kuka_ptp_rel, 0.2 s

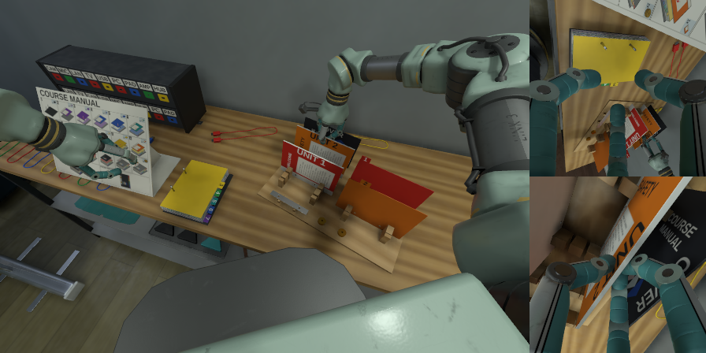R joints 100 39 -123 70 -95 79 -129, 592 -340 145, 0 0 -100, 67 -74 0, 0, tips 0 -10 146, 6 5 144, -4 4 145. L joints 82 59 -80 105 -115 80 36, 546 254 235, 30 -34 -89, 94 25 23, 40, tips 0 28 147, 24 -14 146, -24 -14 146. Torso joints 425. Base. Head -13 52. Camera 100 -17 653, 60 -14 -79, -23 -97 0

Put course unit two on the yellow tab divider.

R: PTP_REL {A1 1.39, A2 0.19, A3 -0.14, A4 0.42, A5 0.06, A6 1.26, A7 -0.49}
R: GRIP(38.1)
L: GRIP(40.5)
